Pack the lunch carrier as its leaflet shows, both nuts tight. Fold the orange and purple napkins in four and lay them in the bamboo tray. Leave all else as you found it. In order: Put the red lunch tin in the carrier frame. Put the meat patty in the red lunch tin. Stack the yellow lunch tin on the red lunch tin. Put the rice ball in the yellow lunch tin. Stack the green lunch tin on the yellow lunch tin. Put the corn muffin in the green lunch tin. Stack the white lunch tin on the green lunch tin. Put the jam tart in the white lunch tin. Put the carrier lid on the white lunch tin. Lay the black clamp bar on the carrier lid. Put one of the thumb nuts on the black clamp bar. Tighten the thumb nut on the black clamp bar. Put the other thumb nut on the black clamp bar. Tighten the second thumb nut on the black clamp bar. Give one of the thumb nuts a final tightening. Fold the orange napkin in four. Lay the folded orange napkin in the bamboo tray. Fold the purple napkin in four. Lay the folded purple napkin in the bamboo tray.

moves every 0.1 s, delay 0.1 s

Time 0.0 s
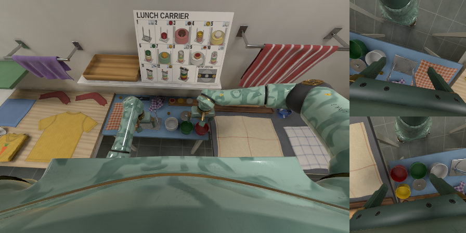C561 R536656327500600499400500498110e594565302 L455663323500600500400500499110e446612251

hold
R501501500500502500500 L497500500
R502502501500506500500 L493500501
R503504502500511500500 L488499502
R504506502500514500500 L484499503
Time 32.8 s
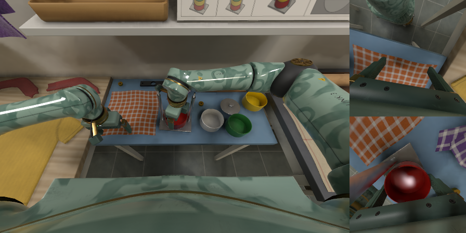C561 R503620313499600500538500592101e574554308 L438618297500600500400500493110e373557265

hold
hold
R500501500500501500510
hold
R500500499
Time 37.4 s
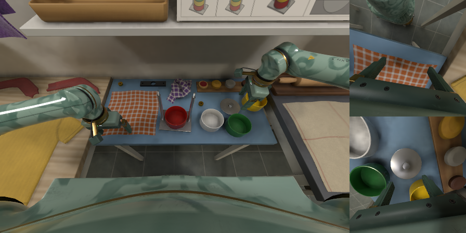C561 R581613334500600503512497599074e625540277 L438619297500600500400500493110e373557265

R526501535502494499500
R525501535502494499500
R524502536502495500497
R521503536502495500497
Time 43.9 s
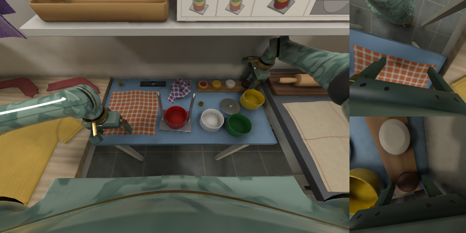C561 R602624370500600507499493600070e604549297 L438619297500600500400500493110e373557265

R500501499500500500497
hold
R500501500501500501497
hold
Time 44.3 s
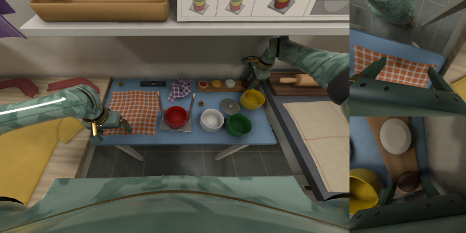C561 R602624370500600506499494600062e604549297 L438619297500600500400500493110e373557265

R500501499500500500497
hold
R500501500500500500497
hold
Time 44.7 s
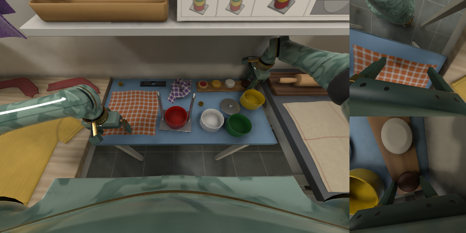C561 R602625370500600506499494600056e604549297 L438619297500600500400500493110e373557265

R500500500501500500497
hold
R501500499500500500497
hold
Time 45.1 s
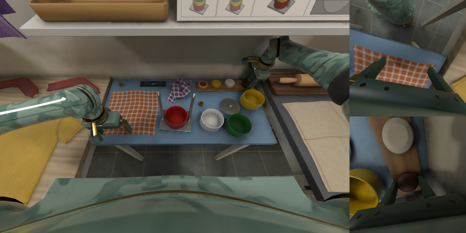C561 R602625370500600507499493600053e604549297 L438619297500600500400500493110e373557265

hold
R500500500
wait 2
R500497500
R500492499
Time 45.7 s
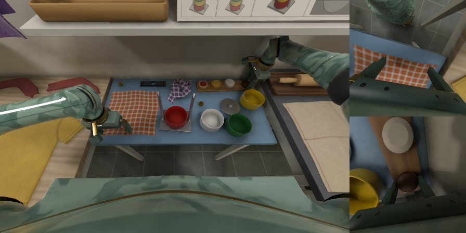C561 R602624370500600507499493600051e604549297 L438619297500600500400500493110e373557265

R500487498
R498483497
R495483494
R490484491
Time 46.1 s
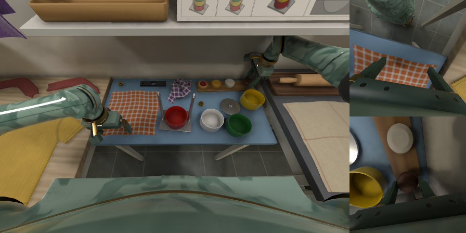C561 R601619369500600507499493600051e607546296 L438619297500600500400500493110e373557265

R484487488
R479491485
R475495480
R471496476
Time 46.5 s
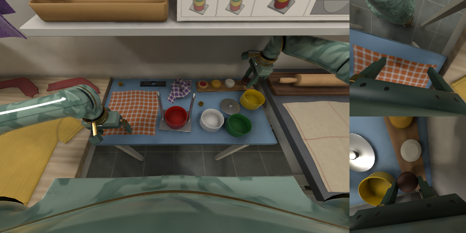C561 R595614364500600507499493600051e612542292 L438619297500600500400500493110e373557265

R468497474
R467498472
R468498470499502500500
R469497468499504500500
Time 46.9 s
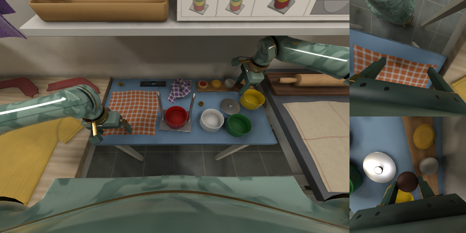C561 R581613353500600507499493600051e616541288 L438619297500600500400500493110e373557265

R471496465498507501500
R473494461497510501500
R473493459497512501500
R473491460497512501500
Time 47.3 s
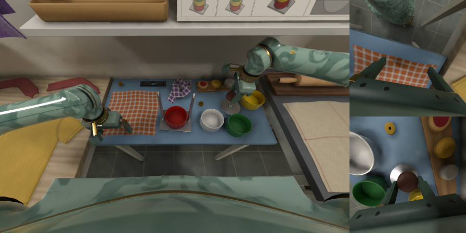C561 R567611335501600504512495599051e619541285 L438619297500600500400500493110e373557265

R471489462497511501500
R469487464498510501500
R468486465498509500500
R468485466498508500500
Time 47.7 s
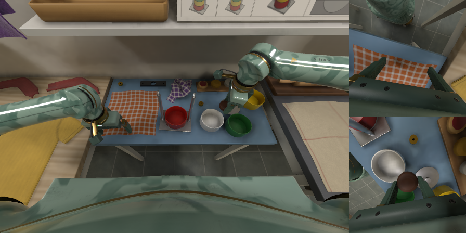C561 R554606318500600502528498596051e619540286 L438619297500600500400500493110e373557265

R467486467499508501500
R466489469499507501500
R463494474
R461497479499501500500
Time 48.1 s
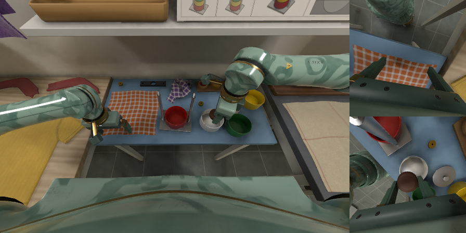C561 R541601306500600501537499593051e612541292 L438619297500600500400500493110e373557265

R461499481
R461500481
R461500483
R461500486
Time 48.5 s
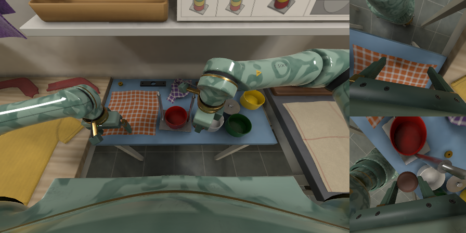C561 R522600296501600500538499592051e596543302 L438619297500600500400500493110e373557265

R462500491
R463500497
R469501506
R477501514
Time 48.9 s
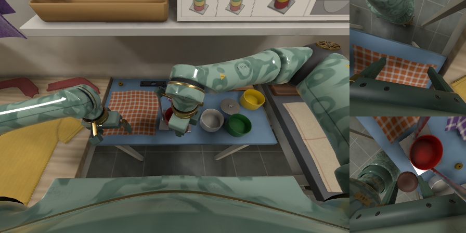C561 R507601293501600500538499592051e578545309 L438619297500600500400500493110e373557265

R489500522
R499499527
R503500530
R503501529
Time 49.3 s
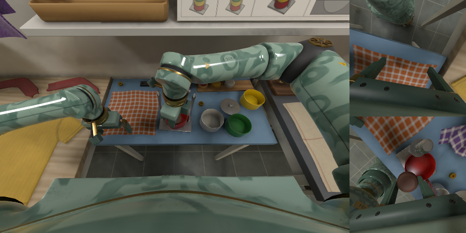C561 R501601302501600500538500592051e573544310 L438619297500600500400500493110e373557265

R502506524
R502513518
R501518509
R500519502
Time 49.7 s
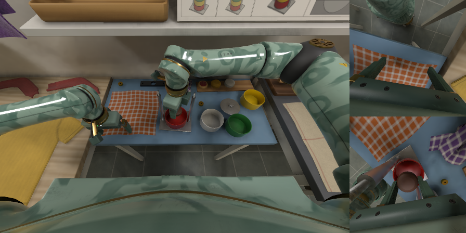C561 R502605313500600500538500592051e574544309 L438619297500600500400500493110e373557265

R500515500
R500511500
R500506500
hold
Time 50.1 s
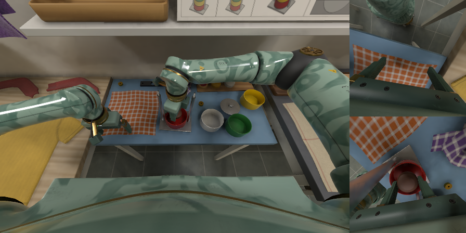C561 R502612314500600500538500592051e574548309 L438619297500600500400500493110e373557265

hold
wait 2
R501502499
R501506499
R500510499
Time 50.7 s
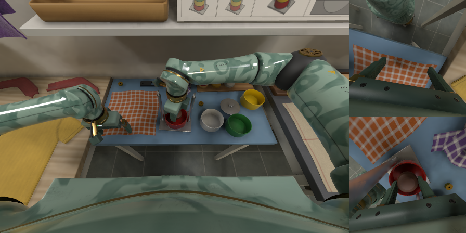C561 R502613314500600500538500592051e574549309 L438619297500600500400500493110e373557265

R500512499
R500513499
R500512499
R500509500
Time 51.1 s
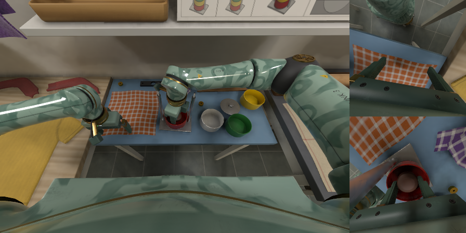C561 R502618313500600500538500592051e574552308 L438619297500600500400500493110e373557265

R500506500500500501500
R500504500
R500503500
hold
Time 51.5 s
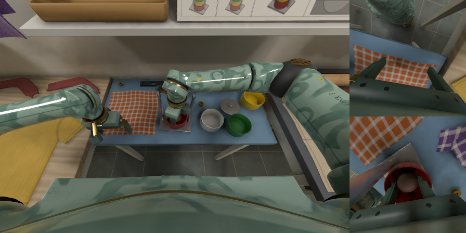C561 R502621314499600500538500592051e574554308 L438619297500600500400500493110e373557265

hold
hold
R501500499500500500507
hold
hold
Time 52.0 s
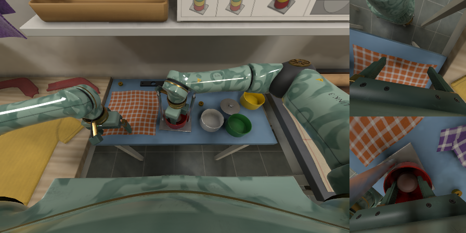C561 R502622313499600500538500592058e574555308 L438619297500600500400500493110e373557265

hold
R500499500
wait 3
R500496499
R500491499
R500484499
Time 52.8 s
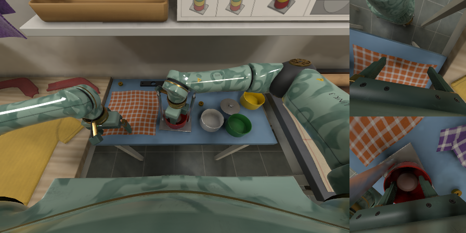C561 R502621314499600500538500592058e574554308 L438619297500600500400500493110e373557265

R500478500
R500474500
R500473499500500499500
R500473498e499487503
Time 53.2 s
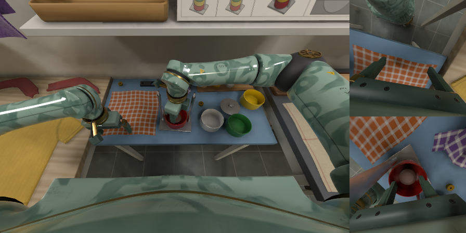C561 R502612314499600500538500592058e575549309 L438619297500600500400500493110e373557265

R499474497
R499480489
R498488475
R498495466
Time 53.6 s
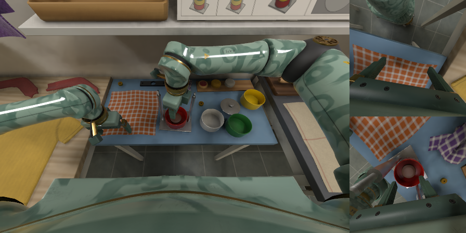C561 R502601311500600500538500592058e574543309 L438618297500600500400500493110e373557265

R498498463
R498499467
R498499475
R498499484
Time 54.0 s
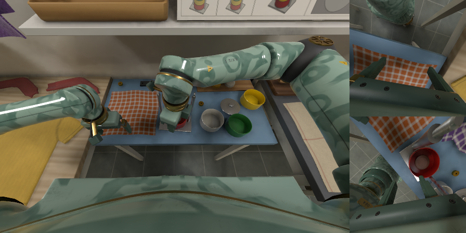C561 R501600298500600501538499592058e572543310 L438618297500600500400500493110e373557265

R499500493
hold
hold
hold
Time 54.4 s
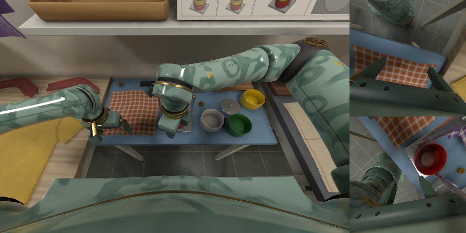C561 R501599292500600500538500592058e571544310 L438618297500600500400500493110e373557265

R509499496500500500540
R520500492500500500540
R531500493500500500538
R539500496
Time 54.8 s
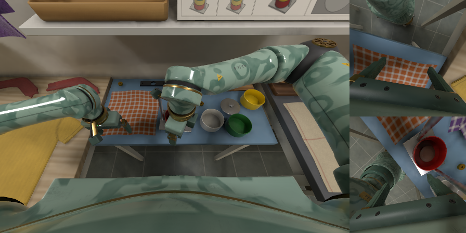C561 R507599290500600500538500592101e575544309 L438618297500600500400500493110e373557265

R543500502
R545500508
R545501515
R543502522
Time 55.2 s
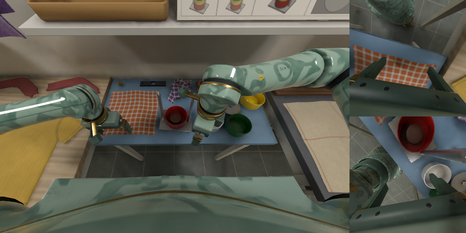C561 R523600291500600500538500592110e595542303 L438618297500600500400500493110e373557265

R542503525
R543504525
R542505526
R542508526
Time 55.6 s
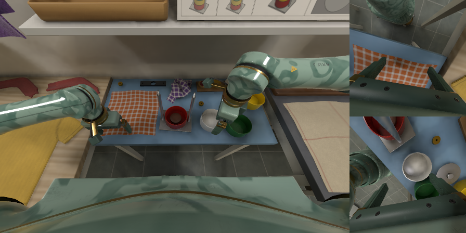C561 R542601302500600500538500592110e614539291 L438618297500600500400500493110e373557265

R541510525
R540510525
R540510525
R541511525
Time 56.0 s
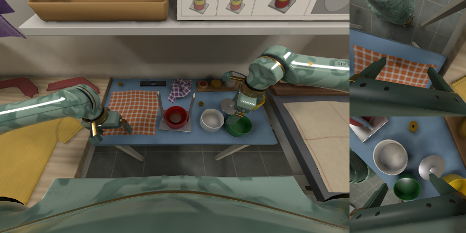C561 R563606315500600500538501592110e624539280 L438618297500600500400500493110e373557265

R539510525
R536507525
R532505522
R528503520
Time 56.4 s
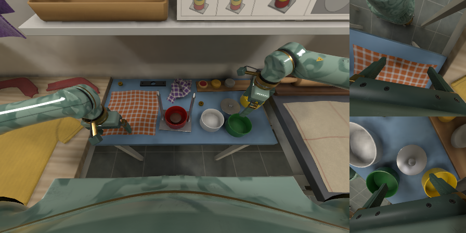C561 R580610326500600499538501592110e627539274 L438618297500600500400500493110e373557265

R526502519
R525501519
R525502519
R525502519
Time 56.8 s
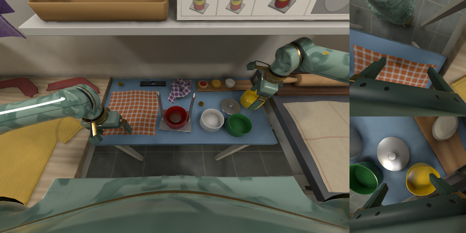C561 R591611335500600500538501592110e628539274 L438618297500600500400500493110e373557265

R520501516
R514500511
R507500505
hold
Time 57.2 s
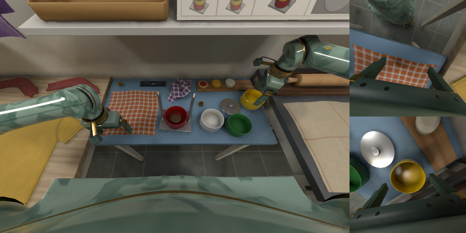C561 R599612341500600500538500592110e626540276 L438618297500600500400500493110e373557265

hold
R501502500
R503504501
R503507502
R503510502
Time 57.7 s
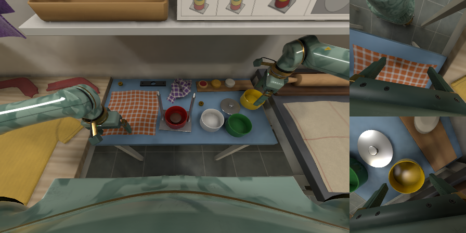C561 R600613341500600500538500592110e626540276 L438618297500600500400500493110e373557265

R502511501
R500512500
R501518501
R502522502
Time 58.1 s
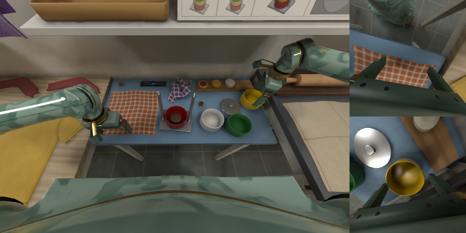C561 R601616342499600499538502592110e626542278 L438618297500600500400500493110e373557266

R502524503
R503525505
R502503503500500500500
R501496501499500501500
